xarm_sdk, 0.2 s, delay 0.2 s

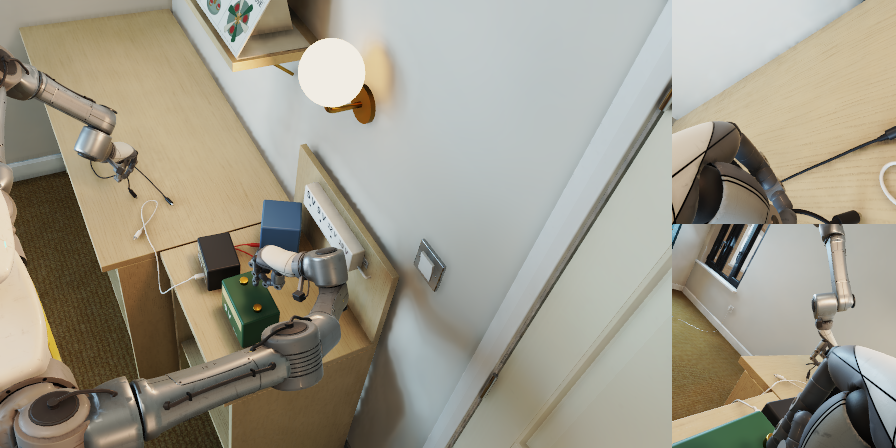R 602 108 919, -23 26 -94, -39 86 33, 0, tips 22 47 87, 19 49 133, 6 47 80, -11 43 71. L 474 688 828, -8 13 -99, -85 -52 0, 0, tips 19 -46 123, 20 -58 124, 7 -48 67, -11 -47 60. Base. Camera 124 -706 2153, 45 52 -73, 83 -54 13
right.set_servo_cartesian([602.4, 108.0, 919.0, 160.7, -5.3, -153.5])
right.set_gripper_position(0)
right.move_thumb(22.4, 47.1, 86.8)
right.move_index(19.5, 48.6, 133.4)
right.move_middle(6.4, 47.2, 80.1)
right.move_ring(-11.0, 43.2, 71.4)
left.set_servo_cartesian([473.8, 688.2, 828.2, 180.0, 8.9, -58.8])
left.set_gripper_position(0)
left.move_thumb(18.9, -46.3, 122.9)
left.move_index(19.6, -58.5, 124.1)
left.move_middle(7.0, -48.3, 67.5)
left.move_ring(-11.0, -46.8, 60.2)
base.move(0.0, 0.0, 0.0)

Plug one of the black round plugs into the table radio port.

right.set_servo_cartesian([602.7, 107.8, 918.6, 160.6, -5.3, -153.5])
right.move_thumb(22.1, 48.5, 87.1)
right.move_index(19.1, 50.4, 133.7)
right.move_middle(6.4, 47.2, 80.0)
right.move_ring(-11.0, 43.2, 71.3)
left.set_servo_cartesian([460.8, 710.9, 795.2, 180.3, 3.8, -57.7])
left.move_thumb(19.6, -55.8, 119.0)
left.move_index(21.2, -49.3, 119.7)
left.move_middle(7.0, -48.1, 68.3)
left.move_ring(-11.1, -46.8, 60.3)
